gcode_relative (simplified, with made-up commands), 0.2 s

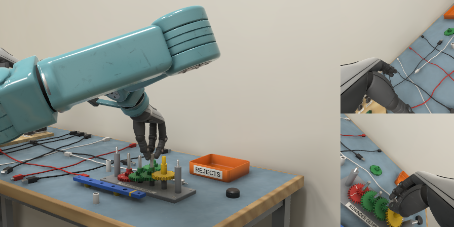R 531 -163 91, 7 0 -100, 100 2 7, 3, tips 15 37 124, 25 55 125, 6 56 126. L 460 292 205, 0 0 -100, -100 0 0, 96, tips 15 12 123, 21 -106 124, 4 -106 125. Base. Camera -269 -860 375, 77 61 -17, 62 -78 -1

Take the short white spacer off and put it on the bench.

T1 G91 G1 X16.0 Y2.6 Z9.9 A0.0 B0.0 C2.2 S0.0
T1 M100 (thumb) 0.1 1.0 -0.3
